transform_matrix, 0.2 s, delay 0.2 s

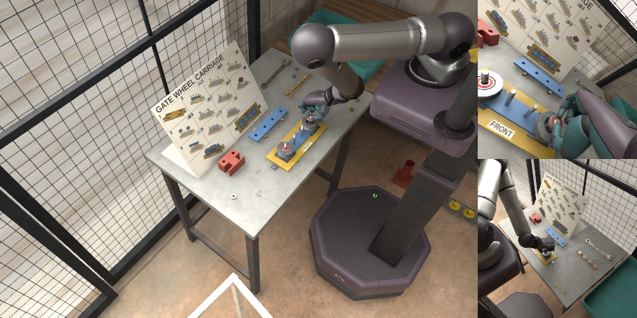R 359 71 868, 1 0 -100, 100 0 1, 4, tips 18 33 105, 18 61 106, 6 44 74, -10 40 66, -21 39 59. Base. Camera -75 898 1883, 42 -42 -81, -76 -65 -6
matrix: -0.003 1.000 0.007 0.359 1.000 0.002 0.003 0.071 0.003 0.007 -1.000 0.868; gripper: 0.004; thumb: 0.018 0.033 0.105; index: 0.018 0.061 0.106; middle: 0.006 0.044 0.074; ring: -0.010 0.040 0.066; little: -0.021 0.039 0.059
base: 0.000 0.000 0.000

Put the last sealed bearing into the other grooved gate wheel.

matrix: -0.004 1.000 0.001 0.357 1.000 0.004 0.000 0.070 0.000 0.001 -1.000 0.850; gripper: 0.009; thumb: 0.018 0.030 0.109; index: 0.017 0.064 0.110
